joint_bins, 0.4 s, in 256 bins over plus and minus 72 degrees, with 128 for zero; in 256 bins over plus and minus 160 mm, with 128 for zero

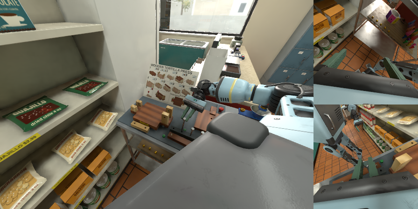R joints 69 82 -73 93 -35 84 -106, 343 -381 998, -20 84 -51, 97 22 -1, 16. L joints 13 74 -76 129 -45 -23 -88, 188 209 778, 47 -57 -67, -63 -75 20, 110. Torso joints 490. Base. Head -34 41. Camera 119 -47 1421, 62 -42 -66, -56 -83 0

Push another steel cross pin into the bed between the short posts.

148 106 124 131 102 130 172 1 128 128 128 128 128 128 128 255 127 128 128 128 128 128
